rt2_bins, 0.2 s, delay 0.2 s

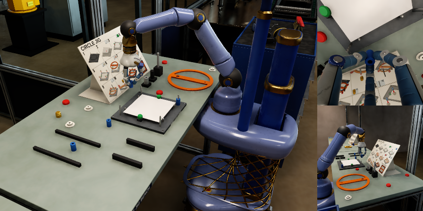R 462 286 108, 1 1 -100, 85 53 1, 15, tips 0 -16 146, 13 7 146, -13 7 147. Base. Camera -190 1340 747, 37 -76 -53, -90 -44 0

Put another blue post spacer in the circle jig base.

0 122 115 125 127 129 121 254 128 128 128 128 128 128 128 128 128 128 128 128
